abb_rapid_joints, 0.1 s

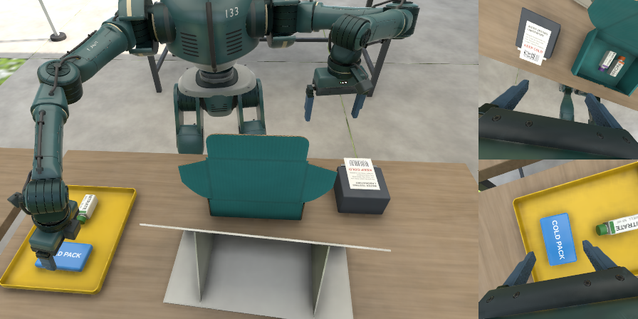R joints 89 28 -109 41 88 -83 114, 614 -381 71, -5 -29 -95, -98 18 0, 91. L joints 102 65 -85 114 -79 103 -130, 396 292 236, 0 0 -100, 0 -100 0, 110. Torso joints 348. Base. Camera 1003 28 731, -69 3 -72, 7 100 -3
T_ROB_R: MoveAbsJ [89.3,28.1,-109.4,41.0,88.4,-83.3,114.3], vmax, fine, tool0;
T_ROB_R: g_MoveTo 91.5;
T_ROB_L: MoveAbsJ [101.8,65.4,-84.6,114.0,-78.7,102.6,-129.9], vmax, fine, tool0;
T_ROB_L: g_MoveTo 110.0;
Set_torso [348.3];
Set_base [0.0,0.0,0.0];

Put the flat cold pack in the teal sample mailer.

T_ROB_R: MoveAbsJ [86.7,28.5,-109.0,40.3,87.6,-80.8,114.5], vmax, fine, tool0;
Set_base [-0.2,0.2,0.0];
